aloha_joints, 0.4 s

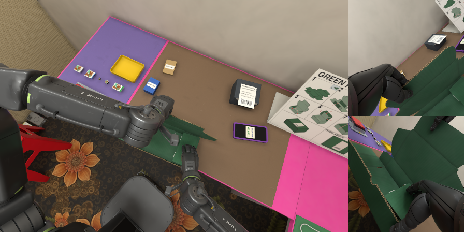R joints 81 37 -103 122 30 -53 69, 458 1 872, 13 12 -98, 77 61 18, 81, tips 13 -7 103, 18 89 104, 3 90 105, -10 90 102, -24 88 86. L joints 133 36 -124 117 77 -71 96, 517 143 1053, 3 1 -100, -96 -29 -3, 0, tips 13 -31 104, 19 -41 105, 4 -42 104, -11 -42 102, -23 -41 92. Torso joints 682. Base. Camera 390 22 1556, 26 18 -95, 64 -77 2
[2.317, 0.624, -2.167, 2.036, 1.352, -1.234, 1.682, 0.00, 0.013, -0.031, 0.104, 0.019, -0.041, 0.105, 0.004, -0.042, 0.104, -0.011, -0.042, 0.102, -0.023, -0.041, 0.092, 1.413, 0.646, -1.794, 2.137, 0.520, -0.919, 1.200, 1.00, 0.013, -0.007, 0.103, 0.018, 0.089, 0.104, 0.003, 0.090, 0.105, -0.010, 0.090, 0.102, -0.024, 0.088, 0.086, 0.682, 0.000, 0.000, 0.000]

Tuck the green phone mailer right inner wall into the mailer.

[2.313, 0.622, -2.168, 2.035, 1.350, -1.232, 1.686, 0.00, 0.015, -0.047, 0.098, 0.017, -0.034, 0.102, 0.004, -0.039, 0.103, -0.010, -0.040, 0.101, -0.023, -0.041, 0.092, 1.482, 0.574, -1.797, 2.122, 0.694, -1.037, 1.220, 1.00, 0.013, -0.006, 0.103, 0.018, 0.089, 0.104, 0.004, 0.088, 0.105, -0.010, 0.090, 0.102, -0.024, 0.087, 0.086, 0.682, 0.000, 0.000, 0.000]
